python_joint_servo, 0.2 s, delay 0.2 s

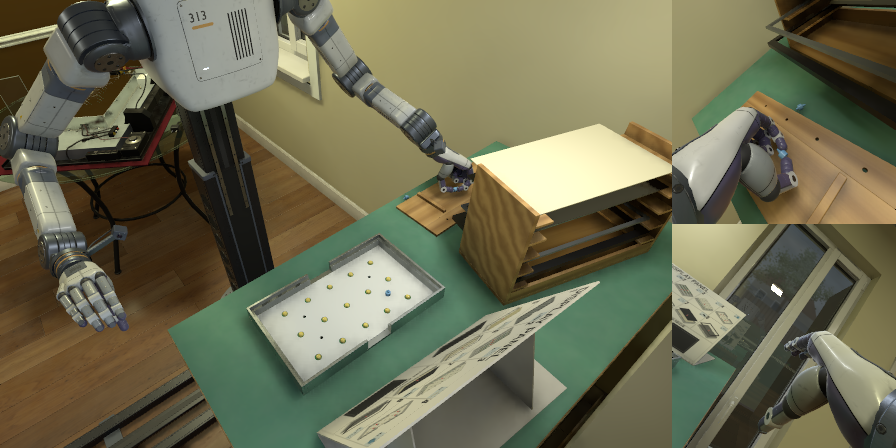R joints -42 34 20 111 10 19 28, 417 -420 172, 82 7 -57, 57 5 82, 96, tips 15 -12 123, 21 106 124, 4 106 125, -13 107 122, -28 104 102. L joints -12 35 -2 104 0 -67 84, 453 438 23, 21 -11 -97, -47 -88 0, 4, tips 18 -30 106, 19 -55 108, 7 -44 68, -10 -42 60, -22 -40 55. Torso joints 879. Base. Camera 993 -364 763, -60 43 -68, 62 79 -5
right.servo_j([-0.740, 0.589, 0.348, 1.932, 0.175, 0.325, 0.495])
right.gripper.move(0.096)
right.move_thumb(0.015, -0.012, 0.123)
right.move_index(0.021, 0.106, 0.124)
right.move_middle(0.004, 0.106, 0.125)
right.move_ring(-0.013, 0.107, 0.122)
right.move_little(-0.028, 0.104, 0.102)
left.servo_j([-0.202, 0.608, -0.041, 1.818, -0.007, -1.177, 1.468])
left.gripper.move(0.004)
left.move_thumb(0.018, -0.030, 0.106)
left.move_index(0.019, -0.055, 0.108)
left.move_middle(0.007, -0.044, 0.068)
left.move_ring(-0.010, -0.042, 0.060)
left.move_little(-0.022, -0.040, 0.055)
torso.move(0.879)
base.move(0.000, 0.000, 0.000)

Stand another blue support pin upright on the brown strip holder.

right.servo_j([-0.741, 0.587, 0.349, 1.933, 0.175, 0.325, 0.494])
left.servo_j([-0.195, 0.601, -0.047, 1.754, -0.010, -1.114, 1.462])
left.gripper.move(0.003)
left.move_thumb(0.018, -0.031, 0.105)
left.move_index(0.020, -0.053, 0.107)
left.move_ring(-0.010, -0.042, 0.059)
